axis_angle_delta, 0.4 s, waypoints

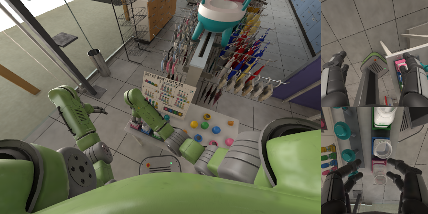R 423 105 154, 0 0 -100, -90 43 0, 60, tips 19 -38 147, 18 38 147, -18 38 147, -18 -38 146. L 410 397 216, 0 0 -100, 67 -75 0, 126, tips 18 74 147, 18 -74 147, -18 -74 147, -18 74 147. Base. Camera 98 -4 850, 50 -4 -87, -8 -100 0

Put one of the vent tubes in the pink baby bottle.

right position: 8.8 -0.4 -1.1; rotation: -0.02 0.11 0.99 2.8; gripper: 6.0; thumb: 0.0 0.0 -0.1; index: 0.0 0.0 -0.1; middle: 0.0 0.0 -0.1; ring: 0.0 -0.1 0.0
left position: 0.1 0.0 0.0; rotation: -0.69 0.72 -0.05 0.1
base: 0.0 0.0 0.0
